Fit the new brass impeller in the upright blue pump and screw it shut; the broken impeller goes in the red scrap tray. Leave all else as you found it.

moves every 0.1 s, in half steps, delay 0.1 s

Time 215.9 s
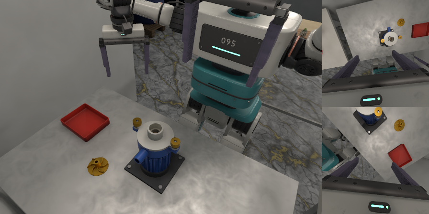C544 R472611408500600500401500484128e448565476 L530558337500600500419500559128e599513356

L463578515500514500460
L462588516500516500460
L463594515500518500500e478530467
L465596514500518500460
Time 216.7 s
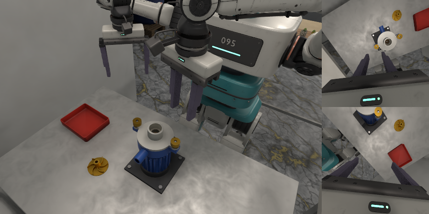C544 R472610408500600500401500484128e448565476 L516596342500600500436500577048e591524344

L493570503500512500500
L497546501
L500524500499502502500
L500510500
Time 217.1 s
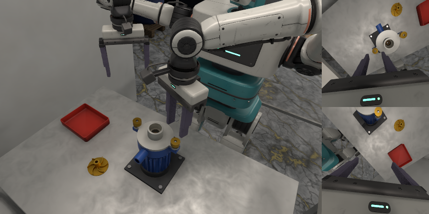C544 R472611408500600500401500484128e448565476 L514612343501600500443500582048e587528341

hold
hold
L500516500
L501532498
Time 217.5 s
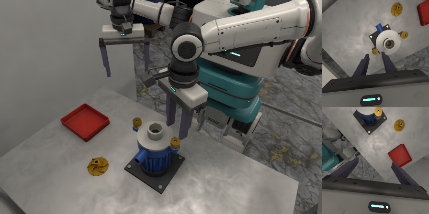C544 R472610408500600500401500484128e448565476 L514613343500600500443500583048e587529341

L501540498
L500540500e493510496
L500540500500502500500e490510496
L500538500e492512495
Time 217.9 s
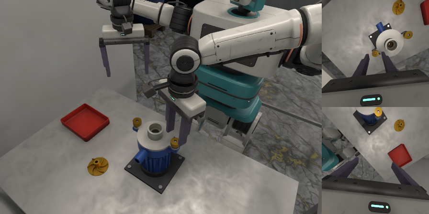C544 R472611408500600500401500484128e448565476 L514621343500600500443500582048e586531340

L501538498
L501534498
L500520500e498516487
Le501508491
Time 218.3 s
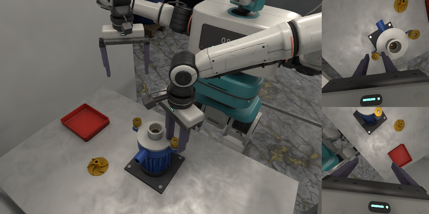C544 R472611408500600500401500484128e448565476 L514630343500600500444500583048e584534338

hold
L500498500500500500460
L500500500500500500460
L500500500502500501460
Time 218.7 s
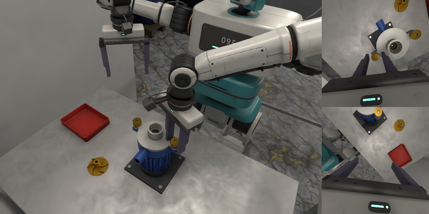C544 R472610408500600500401500484128e448565476 L514630343500600500444500583048e584535337

L500500500500500500460
L500500500500500500500
hold
hold
hold
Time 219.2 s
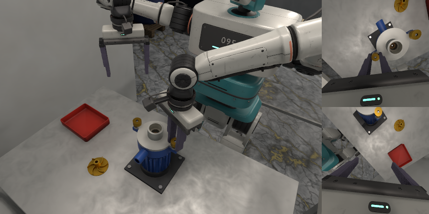C544 R472611408500600500401500484128e448565476 L514630343500600500444500583027e584535337

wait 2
R500500500500542500500 L500500500500454500500
R500500500500586500500 L499500502500408500500
R500500500500600500500 L497500501500392500500e496490514
R500500500500600500500 L497500501500390500500e497498505
